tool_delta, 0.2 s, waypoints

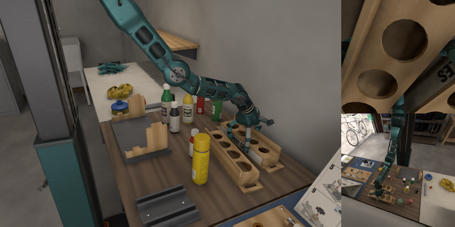R 312 583 831, 0 100 0, -92 0 -38, 103, tips 0 -63 153, 50 29 153, -51 30 153. Base. Camera 619, -1 47 88, 100 1 0

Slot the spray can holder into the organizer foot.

R500499499500500499484t500524499i485492499m515492499 B500500500
